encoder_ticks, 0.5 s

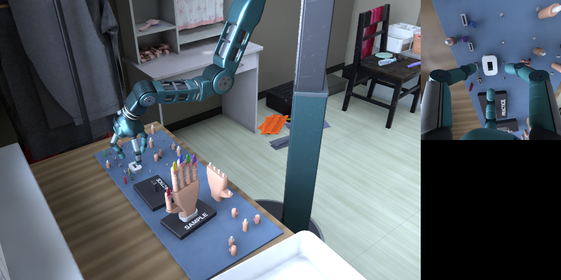R joints -43 20 82 -22 -68 -145, 455 292 68, 0 0 -100, -99 -16 0, 61, tips 0 -39 152, 34 19 152, -34 20 152. Torso joints 753. Base. Camera -41 1267 783, 19 -82 -53, -98 -20 -4
1564,2278,2976,1795,1271,404,61,0,-39,152,34,19,152,-34,20,152,753,0,0,2048

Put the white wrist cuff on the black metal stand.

1575,2273,2958,1811,1306,379,62,0,-39,152,34,19,152,-33,19,152,753,0,0,2048
